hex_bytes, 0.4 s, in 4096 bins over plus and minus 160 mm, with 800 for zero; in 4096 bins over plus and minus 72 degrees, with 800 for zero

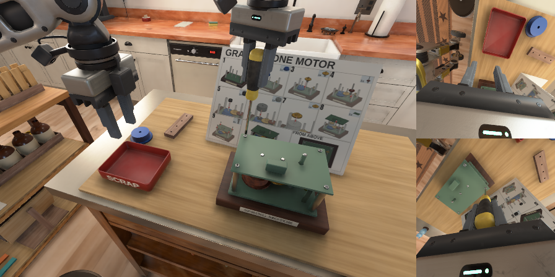R 94 164 377, 0 100 0, -70 0 72, 29. L -170 232 309, 0 100 0, 30 0 96, 38. Base. Head 18 41. Camera 455, 0 66 75, 100 0 0

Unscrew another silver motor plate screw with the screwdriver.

7FA8108097FB802C5AD3F800800800800800800A69800800800800800
